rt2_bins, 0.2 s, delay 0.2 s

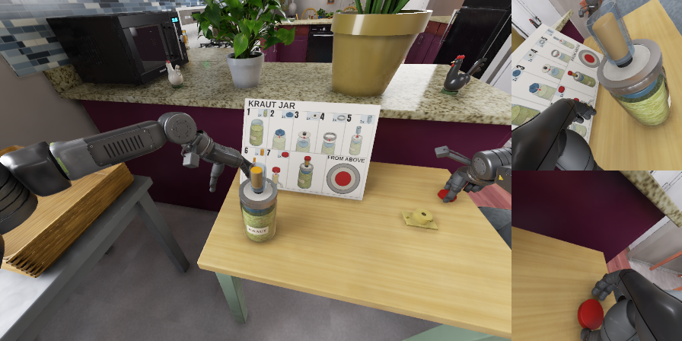R 721 -542 16, 0 0 -100, 79 -61 0, 52, tips 15 13 124, 24 81 126, 6 80 125, -10 40 66, -21 39 60. L 606 148 107, -2 0 -100, -44 90 1, 96, tips 15 12 123, 21 -106 124, 4 -106 125, -13 -106 122, -28 -105 102. Base. Camera 211 12 510, 75 12 -65, 13 -99 -3

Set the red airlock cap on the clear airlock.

0 128 128 128 128 128 128 150 128 130 128 128 126 128 128 126 128 128 128 128 128 128 128 128 128 128 128 128 128 0 128 128 128 128 128 128 128 128 128 128 128 128 128 128 128 128 128 128
